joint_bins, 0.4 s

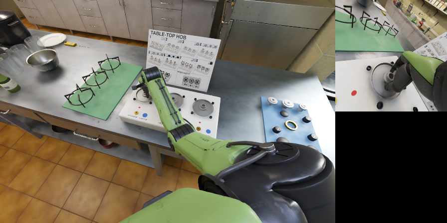R joints 34 1 77 -74 1, 665 -161 81, 0 0 -100, 100 -2 0, 23, tips 14 20 124, 15 71 125, 6 44 69, -10 41 62. Torso joints 807. Base. Head -26 54. Camera 116 -32 672, 52 -25 -81, -44 -90 0

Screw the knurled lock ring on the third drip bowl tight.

128 128 128 128 128 40 112 135 128 143 122 128 128 128 129 128 128 128 128 128 128 128 128 128
